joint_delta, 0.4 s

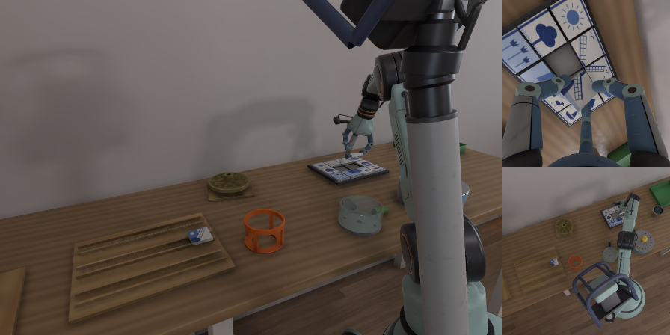R joints 61 19 83 26 59 14, 368 -467 860, 27 -10 -96, 9 -99 13, 44, tips 0 -35 147, 16 9 142, -32 18 147. Torso joints 27. Base. Camera -61 614 1260, 60 -70 -39, -76 -64 -2

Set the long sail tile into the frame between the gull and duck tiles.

R499522506501471498485t500513497i500500500m512485495 B500500500
